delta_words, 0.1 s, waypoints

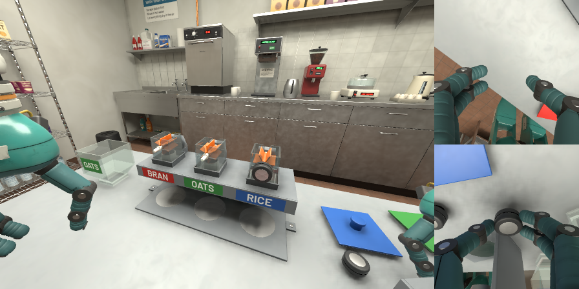R 367 292 146, -12 94 -31, 94 0 -35, 31, tips 0 -24 145, 12 24 146, -12 25 146. L -223 177 143, -1 100 1, 94 0 33, 50, tips 0 34 145, 12 -33 147, -12 -33 147. Base. Head 0 23. Camera 340, 0 39 92, 100 0 0

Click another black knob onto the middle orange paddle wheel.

R left 20 up 61 away 11 tipaway 0 close 14t500508498i500494499m500492498 L down 1 tipnear 1 tipright 1 close 1t500500500i500500500m500500500 B500500500 E499502
